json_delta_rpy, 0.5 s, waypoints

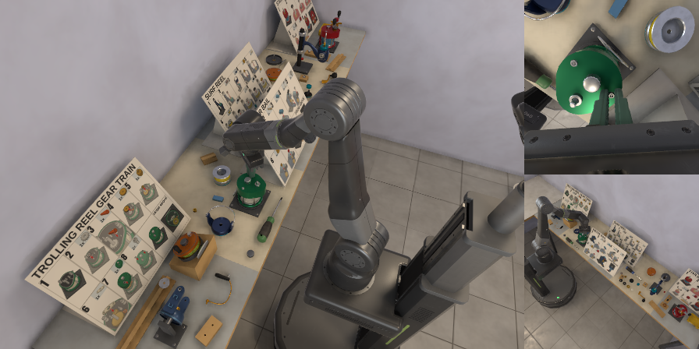R 473 -161 915, 0 0 -100, 75 -66 0, 8. Base. Camera 151 523 1822, 24 -59 -77, -92 -38 0

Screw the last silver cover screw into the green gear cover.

{"arm": {"position": {"x": 0.2, "y": 0.3, "z": 0.6}, "rotation": {"roll": 0.1, "pitch": -0.2, "yaw": 0.1}, "grip": 0.21}, "base": {"forward": 0.1, "left": 0.7, "turn_left": 0.0}}
